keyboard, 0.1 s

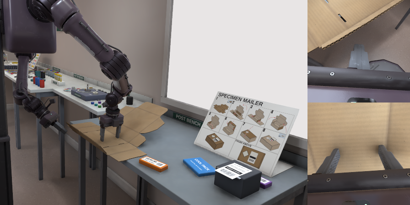R -194 489 1335, -9 99 11, 76 0 65, 79. L -438 486 1379, 78 62 -4, -7 3 -100, 0. Base. Camera 505, 1 22 98, 100 -6 0

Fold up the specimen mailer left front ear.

L> a7 f4 w5
